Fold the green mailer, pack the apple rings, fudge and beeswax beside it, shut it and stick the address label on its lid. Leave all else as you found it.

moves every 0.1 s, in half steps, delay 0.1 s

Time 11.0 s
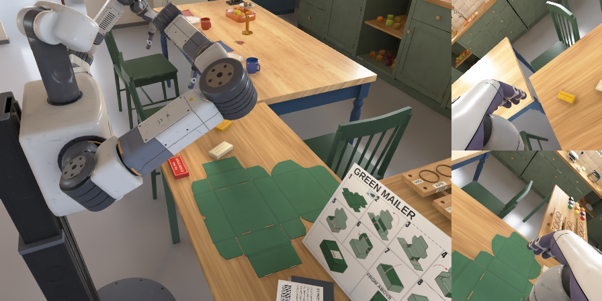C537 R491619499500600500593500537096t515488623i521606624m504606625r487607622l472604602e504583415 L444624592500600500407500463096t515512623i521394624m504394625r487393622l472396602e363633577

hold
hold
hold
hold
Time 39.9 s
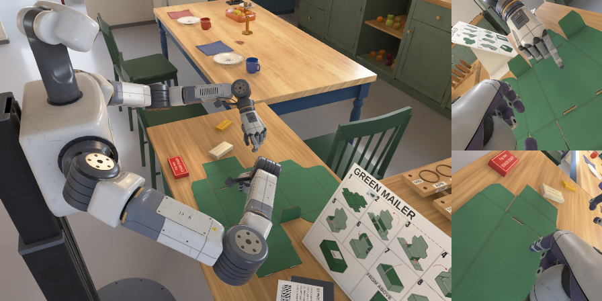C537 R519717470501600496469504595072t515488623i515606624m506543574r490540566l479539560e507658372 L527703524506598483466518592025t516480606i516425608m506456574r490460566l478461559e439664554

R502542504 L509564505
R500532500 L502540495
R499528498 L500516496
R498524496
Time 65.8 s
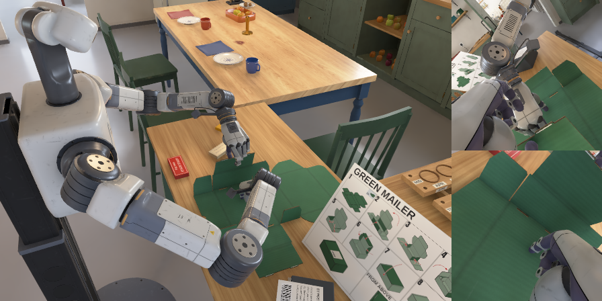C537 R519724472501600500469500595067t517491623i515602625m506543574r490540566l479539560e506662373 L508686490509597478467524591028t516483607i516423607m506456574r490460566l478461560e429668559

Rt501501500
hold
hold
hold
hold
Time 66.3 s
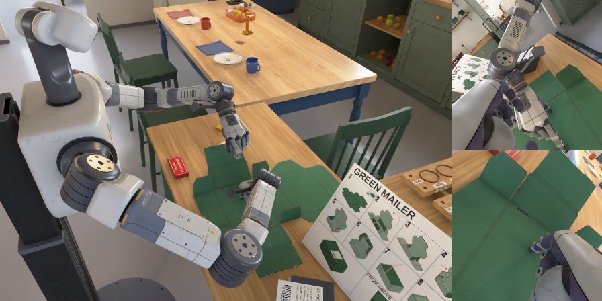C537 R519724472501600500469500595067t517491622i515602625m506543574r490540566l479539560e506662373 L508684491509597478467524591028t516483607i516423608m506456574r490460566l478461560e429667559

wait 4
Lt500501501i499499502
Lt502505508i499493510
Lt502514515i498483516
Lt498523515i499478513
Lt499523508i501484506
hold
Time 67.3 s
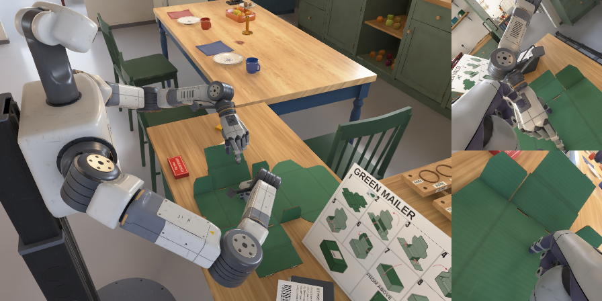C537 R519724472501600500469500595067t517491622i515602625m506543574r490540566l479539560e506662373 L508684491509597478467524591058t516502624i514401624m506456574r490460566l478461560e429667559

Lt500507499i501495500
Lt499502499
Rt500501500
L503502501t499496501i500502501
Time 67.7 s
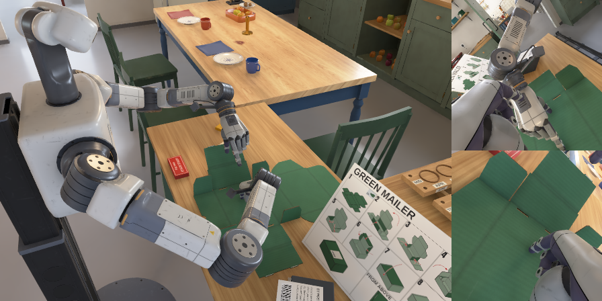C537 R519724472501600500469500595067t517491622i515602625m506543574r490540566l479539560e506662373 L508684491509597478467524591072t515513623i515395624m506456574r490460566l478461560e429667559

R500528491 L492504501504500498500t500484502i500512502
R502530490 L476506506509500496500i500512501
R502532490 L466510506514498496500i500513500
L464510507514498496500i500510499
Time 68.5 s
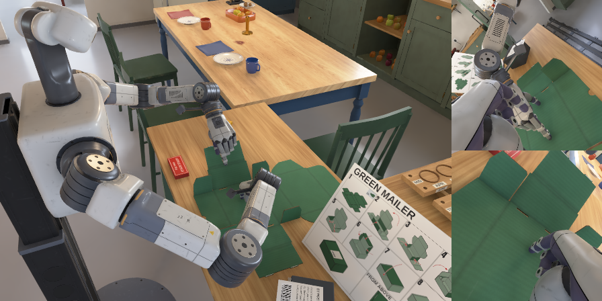C537 R519724472501600500470500595067t517491622i515602625m506543574r490540566l479539560e506662373 L496686493514599492467513593041t516495625i515422625m506456574r490460566l478461560e420665565

L464510507514500496500t500490500i500512500
L464512507514500496500t500490500i500507500
L467516505513498494500t500490500i500505500
L472524506511498495500t500489500
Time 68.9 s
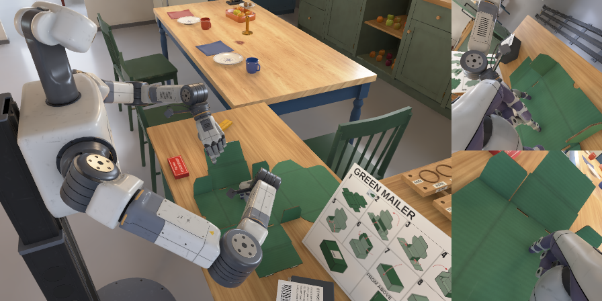C537 R519724472501600500469500595067t517491622i515602625m506543574r490540566l479539560e506662373 L488688495518598502466505594022t515483625i516434625m506456574r490460566l478461560e414664568

L477530503508500499500t500489500
L484536503504500500500t500494498i501508498m500500499
L491540500t500499500i500501500m500500499
L494542501t500495499i500505499
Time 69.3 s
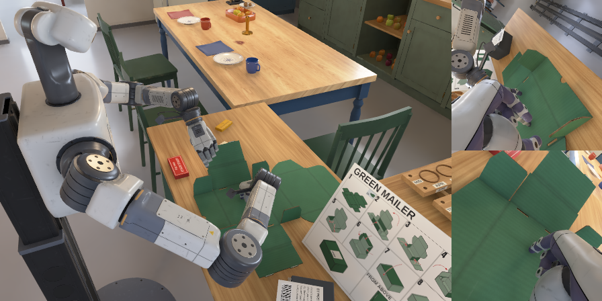C537 R519724472501600500470500595067t517491622i515602625m506543574r490540566l479539560e506662373 L483694495520598507465501594009t516472624i516440625m506456574r490460566l478461560e409665569

Rt499501500 L498542501t501486496i502511496m500500498r500500498l500500498
L500542500t499500500i499498500m500500501r500500501l501500500
L502542499t499503501r500500501
L502544499i498491503l500500501
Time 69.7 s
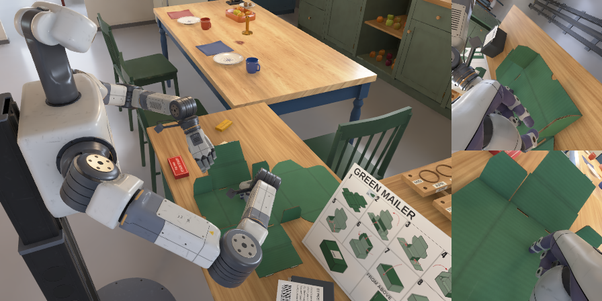C537 R519724472501600500470500595067t517491622i515602625m506543574r490540566l479539560e506662373 L482702495520598507465501594002t516466623i516443624m506456573r490460565l479461559e406668568

Rt499501501 L503544501
L503542501
L505530502
hold
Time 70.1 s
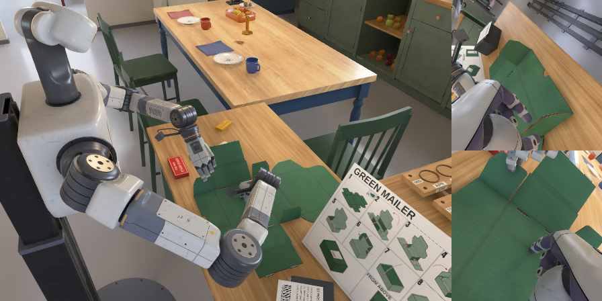C537 R519724472501600500470500595067t517491623i515602625m506543574r490540566l479539560e506662373 L481711495520598507465501594009t515470624i515437626m506456575r490460566l478461560e404670567

Rt499501500
L504502500
hold
Lt500498500i500503500
Lt500495500i500506500
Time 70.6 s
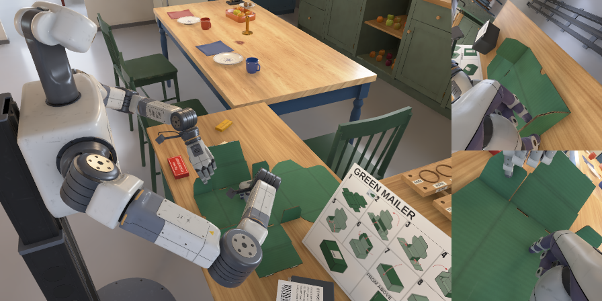C537 R519724472501600500470500595067t517491623i515602625m506543574r490540566l479539560e506662373 L481711495520598507465501594008t515470624i515438626m506456575r490460566l478461560e404671567

Li501506500
Lt500496500i501506500
Lt500496500i501506500
Ri501489502 Lt500496500i501506499
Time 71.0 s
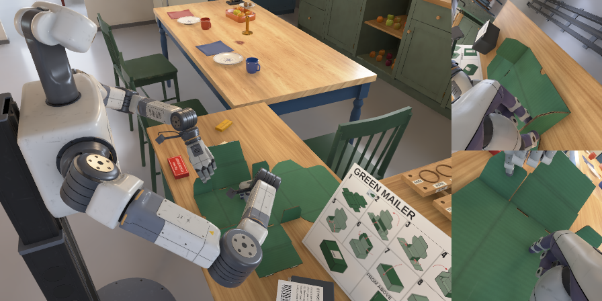C537 R519724472501600500470500595067t517491623i515602625m506543574r490540566l479539560e506662373 L481711495520598507465501594000t515464624i516445626m506456575r490460566l478461560e404671567

Lt500496500
Lt500499500i500503499
Lt501488496i502513496m500500498r500500498l501500499
Lt502478491i504523490m500500497r500500497l501500497
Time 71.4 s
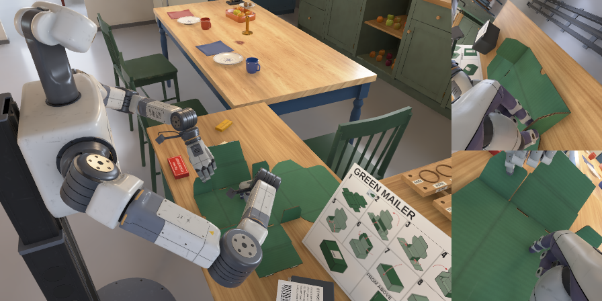C537 R519724472501600500470500595067t517491623i515602624m506543574r490540566l479539560e506662373 L481711495520598507465501594000t515462624i516448626m506456574r490460566l478461559e404671567

Lt504473487i506528485m500500497
Lm500500497r500500497l501500497
Rt498501500 Lt503472487i505528485m500500497r500500497
L510500498503500503500m500500497l500500498
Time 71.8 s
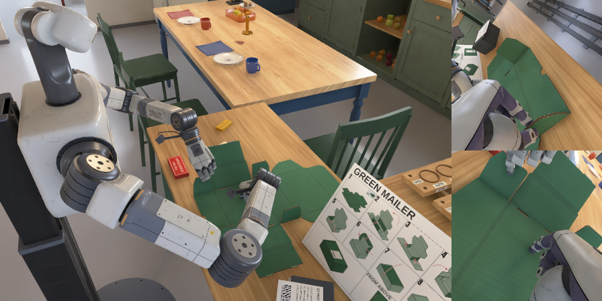C537 R519724472501600500470500595067t517491622i515603624m506543574r490540566l479539560e506662373 L482711495520598507465501594000t515461624i517450625m506456570r490460562l479461556e404671567

L517496495504500505500m500500497r500500497l500500498
L528494499504500509500
L535492505506498513500m500500497r500499497l500499498
L542494512507498516500
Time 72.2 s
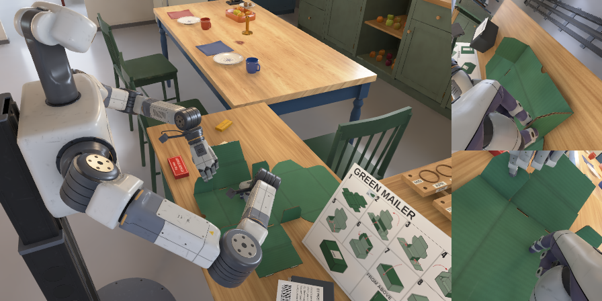C537 R519724472501600500470500595067t516491622i515603624m506543574r490540566l479539560e506662373 L485710494514598510465496594000t516461624i517450625m506456567r490460559l479460554e411671565

L548498516510498518500m500500497r500499498l500499498
L551504517508498518500
Ri503489503 L552508519505498517500
L551516521500500515500i505527486m500499498r499499499l500499499
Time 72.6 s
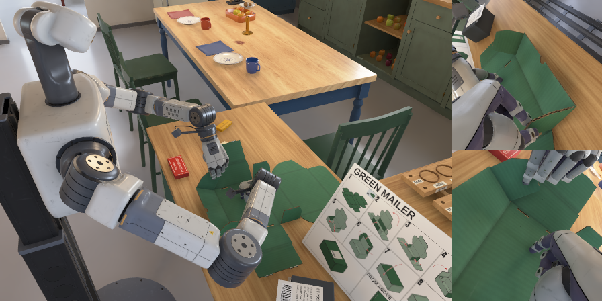C537 R519724472501600500470500595067t516491622i514603624m506543574r490540566l479539560e506662373 L493710496502599514465487593000t516462624i518450625m506456564r490459557l478459552e422670561

L548524520497500514500
L546530519496500515500
L540536517496500515500r500498499
Ri503489503 L535538515497500512500
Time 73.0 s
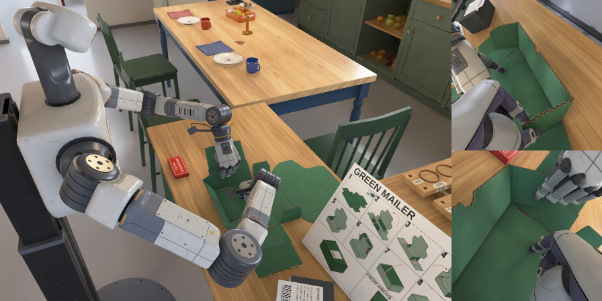C537 R519724472501600500470500595067t516491622i514603624m506543574r490540566l479539560e506662373 L500713499491599511467487593000t516462624i517450625m506455562r490458556l478458551e429670557

L528540514498500512500
Ri503489503 L520536511499500507500
L514532507
Ri503489503 L507524506
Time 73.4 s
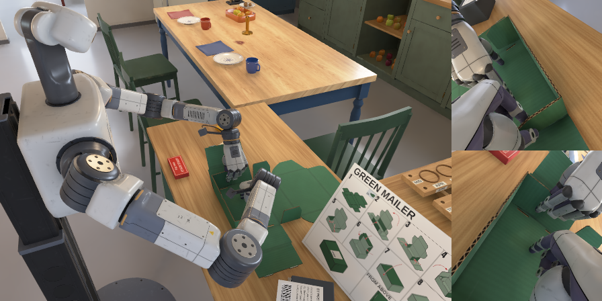C537 R519724472501600500470500596067t517491622i515602625m506543574r490540566l479539560e506662373 L504718501486599510467486593000t515462624i517450625m506455562r490457556l478458551e433671554

L504516505501500502500
Ri504489503
hold
Rt498501500
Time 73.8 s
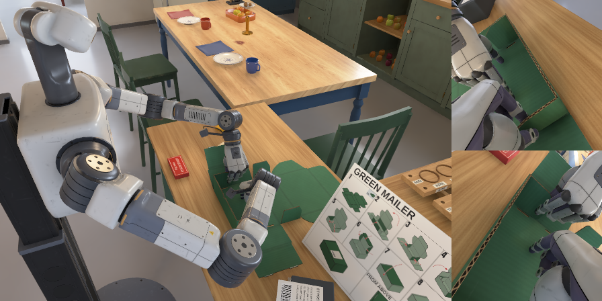C537 R519724472501600500471500596067t517491622i515603625m506543574r490540566l479539560e506662373 L504719501486599510467486593000t515462624i517450625m506455562r490457556l478458551e433671554

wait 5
Rt497501500
L502510504t501481492i503517492
L503504501500500500500t500495499i500504499
L505492502t500501500i500499500
L511468504t500503500i499497500
L521446508t500506499i499492500m500500501r500501501l500500501
L531436511497500499500t499510499i498486499m500501505r500502504l500502504
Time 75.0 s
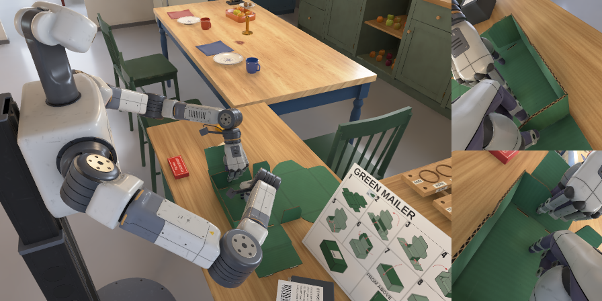C537 R519724472501600500471500596067t517491622i515602625m506543574r490540566l479539560e506662373 L505714501486599510467486593000t516465625i517448625m506455562r490457556l478458551e435669554

L539442516t499505500i498489500m500503506r500501503l500501503
L554454524495500498500t499501500i499494500m500500505r500502506l501502505
L566472532490500498500m500500503r500501504l501500503e538472488
Rt496501500 L573484533488500497500t500498500m500500502r500500504l500500503
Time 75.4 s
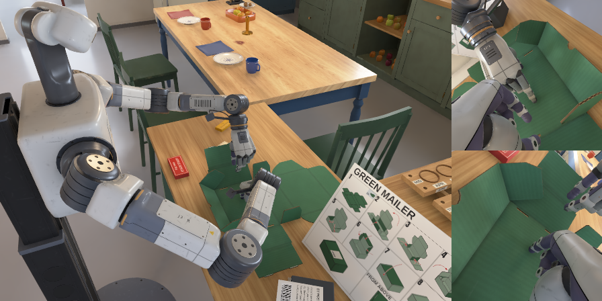C537 R519724472501600500471500596067t517491622i516602625m506543574r490540566l479539560e506662373 L514703504487599507467489594010t515471624i515436625m506457568r490459561l478460556e441663553

L574492535489500496500m500500502r500500502l500500502
L572498534489500496500m500500502r500500502
Ri503489502 L566510532492500497500m500500502r500500502l501500501
L549530522495500498500m500500502r500500502l501500501
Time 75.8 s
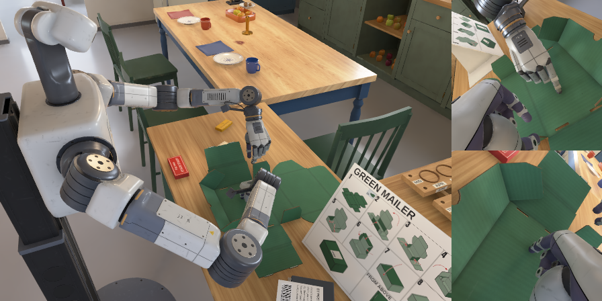C537 R519724472501600500471500596067t517491622i516602625m506543574r490540566l479539560e506661373 L528701511490599499467498594008t515470624i515436625m507457571r490459564l478460558e450659547

L532548514497500499500m500500502
L519558509m500500502
L511552504m500500502
Ri502489503 L505532502m499499502
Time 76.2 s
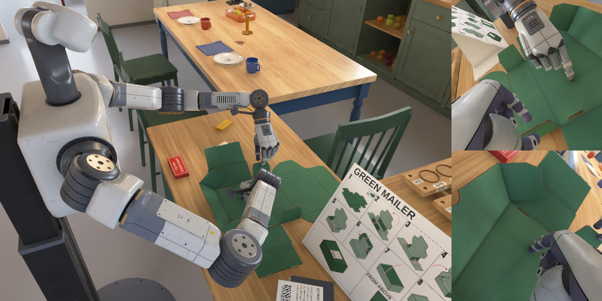C537 R519724472501600500471500596067t517491622i516603624m506543574r490540566l479539560e506662373 L534710513490599497467500594008t515470624i515436625m507457573r490459566l479460559e454660542

hold
Rt495502500
hold
hold
Lt500496500i500504500
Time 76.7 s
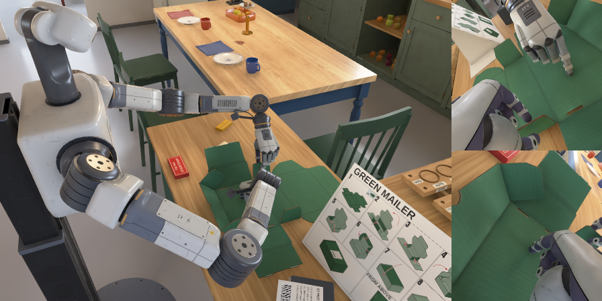C537 R519724472501600500471500596067t516491622i515603624m506543574r490540566l479539560e506661373 L534712513491600497467500594008t515470624i515436625m506456574r490459566l479460559e453661541

hold
Lt500496500
Lt500496500i500504500
Li500504500
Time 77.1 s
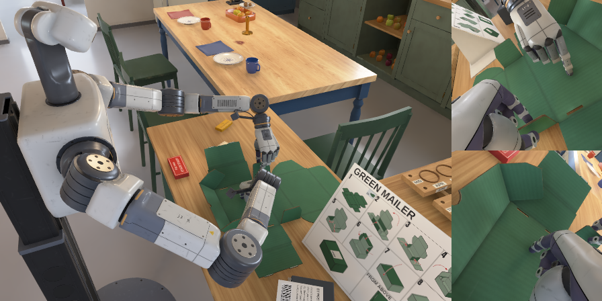C537 R519724472501600500471500596067t516491622i515603624m506543574r490540566l479539560e506661373 L534712513491600497467500594002t515465624i516440625m506456575r490459566l479460559e453661541

Lt500496500i500504500
Lt500496500i501504500
Lt500496500i501504500
Lt500496500i501505500
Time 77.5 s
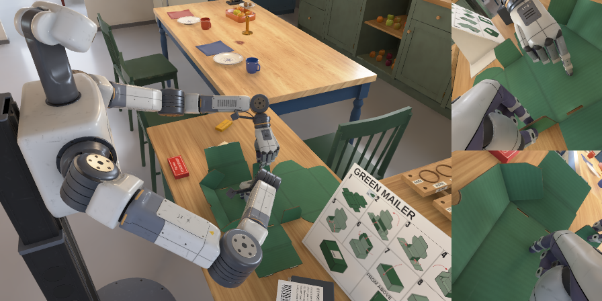C537 R519724472501600500471500596067t516491622i515603624m506543574r490540566l479539560e506661373 L534712513491600497467500594000t515461624i516445626m506456575r490459566l479460559e453661541

Lt501493497i501507497m500500499
Rt495502500 Lt502483493i503517492m501500497r500500497l500500498
Lt503474487i505525486
Ri503489503 Lt503474488m500500497r500500497l501500497
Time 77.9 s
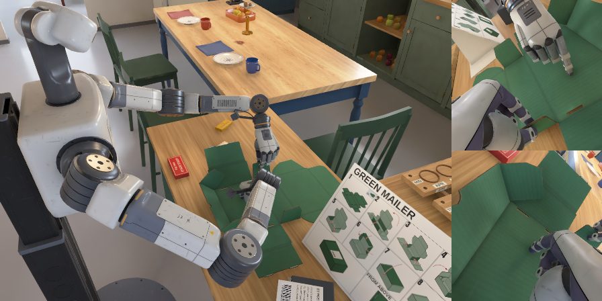C537 R519724472501600500471500596067t516491622i515603624m506543574r490540566l479539560e506661373 L534712513491600497467500594000t516459624i518447625m506456572r490459564l479460558e453661541

Li504525487m500500497r500500497
Lm500500497l501499498
Lm500500497r500500497l500500498
Rt494502500 Lm500500497r500500497l500500498
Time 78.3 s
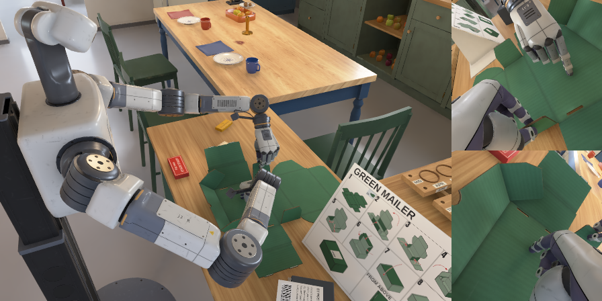C537 R519724472501600500471500596067t516491622i515603624m506543574r490540566l479539560e506661373 L534712513491600497467500594000t515459624i517447625m506456569r490459561l479460555e453661541

hold
Lm500500497r500499497l500499498
hold
L505502502m500500497l500499498
hold
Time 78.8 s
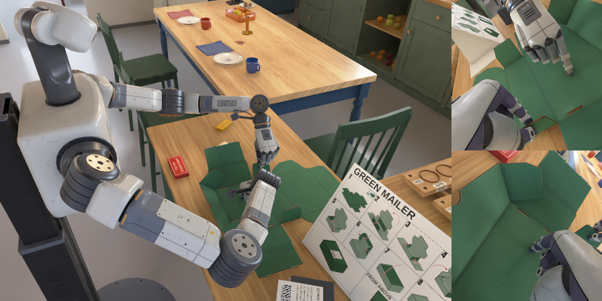C537 R519724472501600500471500596067t516491622i515603625m506543574r490540566l479539560e506661373 L534712513491599497467500594000t515459624i517447625m506456564r490459557l479459552e453661541

Lm500499498r499499499l500499499
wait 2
L501500493501500497500
L497496484503500492500
L486492482505500487500
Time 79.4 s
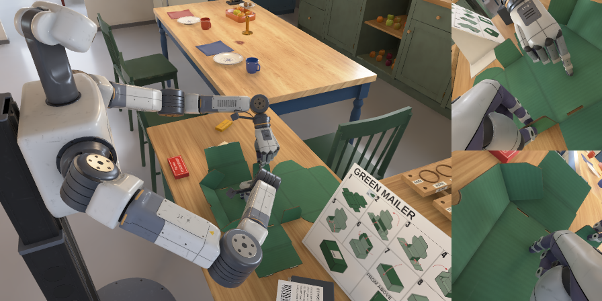C537 R519724472501600500471500596067t515491622i515603625m506543574r490540566l479539560e506661373 L533712512492600497467500594000t515459624i517447625m506455563r490458556l478458551e452662543

L476490484505500482500
Rt496501500 L466492487506500480500
L459496485507500477500e434520548
Ri503489503 L453502483509500474500
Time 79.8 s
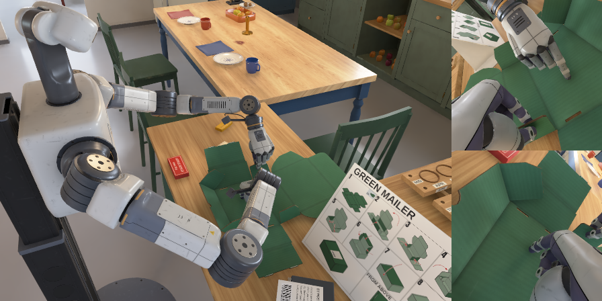C537 R519724472501600500471500596067t515491622i516603625m506543574r490540566l479539560e506661373 L529710510506600502466500594000t514458624i516447625m506455563r490458556l478458551e441667551

L452508480509502474500
L452516480509502476500t506475488r500499499
L454522481509502476500
Rt498501500i502489502 L458530483507500477500
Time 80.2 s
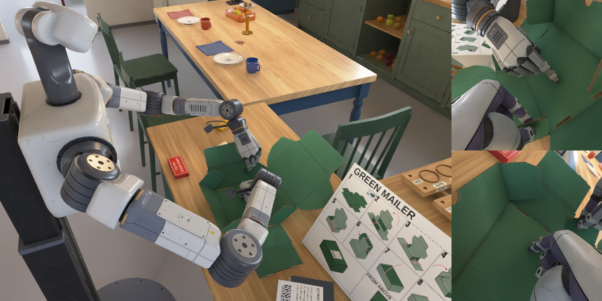C537 R519724472501600500470500596067t514491622i516602625m506543574r490540566l479539560e506662373 L520710507525596509466500594000t514458623i516447625m506455563r490457556l478458551e427671558

Ri501489502 L463534486507500477500
L468536488506502480500
L476536491506502484500
L484532494504500489500
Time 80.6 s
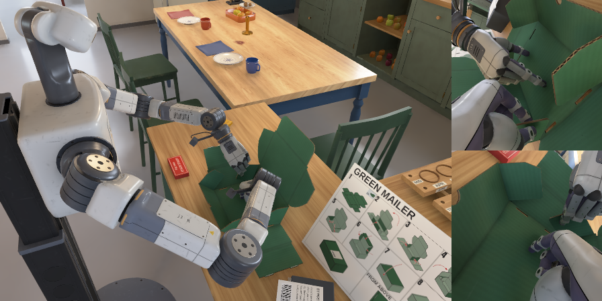C537 R519724472501600500470500595067t514491622i516602624m506543574r490540566l479539560e506662373 L514715504541590514466501594000t514458623i516447625m506455563r490457556l478458551e417675560

Rt499501501 L489526496502500495500
Rt500501501 L495520498
Ri501489503
Rt500501500
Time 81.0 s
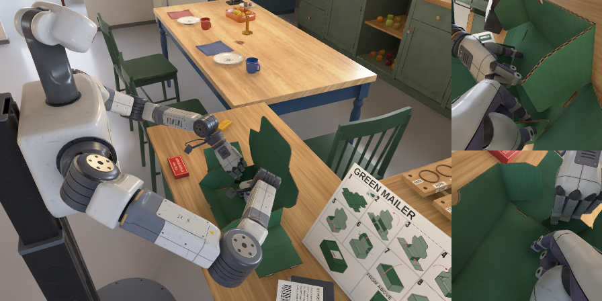C537 R519724472501600500470500595067t514491623i516602624m506543574r490540566l479539560e506662373 L512718503546588515466501594000t514458623i516447625m506455563r490457556l478458551e414676560

Rt501501500
Rt501501500
Rt501502500
hold
Rt502502500
hold
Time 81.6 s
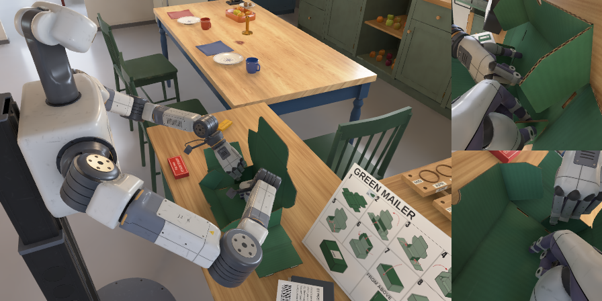C537 R519724472501600500470500595067t514492622i516603625m506543574r490540566l479539560e506662373 L512718503546588515466501594000t515458623i516447625m506455563r490457556l478458551e414676560

Rt502501501
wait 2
Ri500489502
Rt502501500
Rt503501500
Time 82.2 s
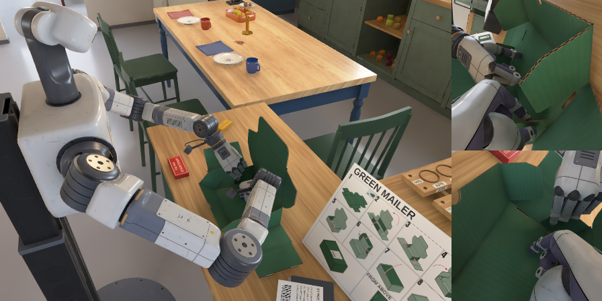C537 R519724472501600500469500595067t514491623i515602625m506543574r490540566l479539560e506662373 L512718503546588515466501594000t515458623i516447625m506455563r490457556l478458551e414676560

hold
R498512486e505490496
R496482480
R491442475494500501500t503501500
R489408479t499497500i501498501
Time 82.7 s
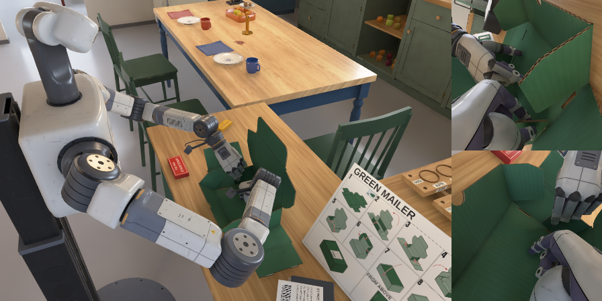C537 R518722469501600498469502595061t517492623i515594626m506543574r490540566l479539560e507658370 L512718503545588515466501594000t515458623i516447625m506455563r490457556l478458551e414676560

R491394475t498496500i500510498 L501506502503500501500
R498396470i500512497 L501508502
R515410454502500504500t499498500i500510497e500452454 Lt506476488
R531432436507500510500t499499500
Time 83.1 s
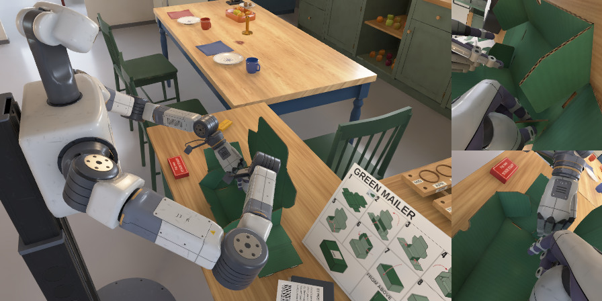C537 R517701464501600497469503595070t516488623i516602625m506543574r490540566l479539560e508649362 L512718503546588516466500594000t515458623i516447625m506455563r490457556l478458551e414676560

R537468425514502522500
R529508422523502533500
R525536422529504542500
R521544423529504542500
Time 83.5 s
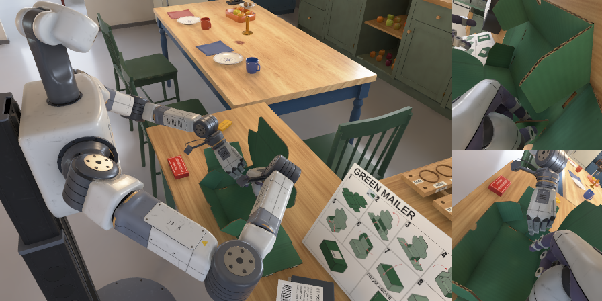C537 R523696449484598510471486595072t515487623i516605624m506543574r490540566l479539560e501650349 L512718503546588516467500594000t515458623i516447625m506455563r490457556l478458551e414676560

R519540433527504536500
R515534445523502532500
R511522465516502521500
hold
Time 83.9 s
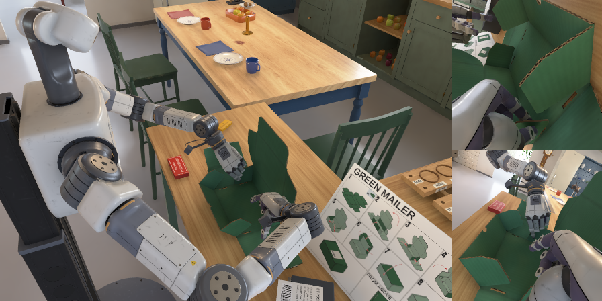C537 R525703436461588528480463591072t515487623i516605623m506543574r490540566l479539560e496656346 L512718503546588516466500594000t515458623i516447625m506455563r490457556l478458551e414676560

hold
hold
hold
hold
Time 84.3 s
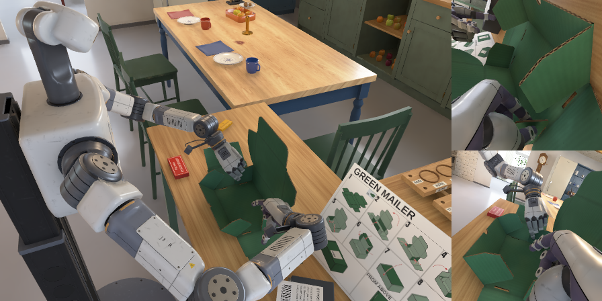C537 R526703436460587529481461590072t515487623i516605623m506543574r490540566l479539560e496657346 L512718503546588516467500594000t515458623i516447625m506455563r490457556l478458551e414676560

R498502501
hold
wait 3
Rt509506502i500504499m500500502
Rt539530500i503512495m499503521r500497508l500499503
